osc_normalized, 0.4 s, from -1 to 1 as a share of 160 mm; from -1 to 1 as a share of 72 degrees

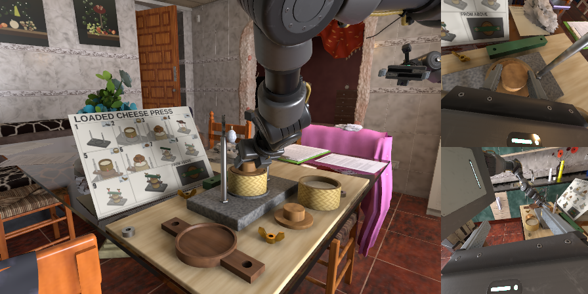R 360 -97 372, -35 93 -10, 93 36 10, 110. L 458 450 124, 80 -14 -59, -18 -98 0, 51. Base. Camera -129 855 337, 86 -46 -23, -48 -88 -1

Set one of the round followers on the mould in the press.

[0.000, 0.000, 0.000, 0.000, 0.000, 0.000, -1.00, -0.001, 0.001, -0.039, 0.000, 0.000, 0.000, 0.26, 0.000, 0.000, 0.000]
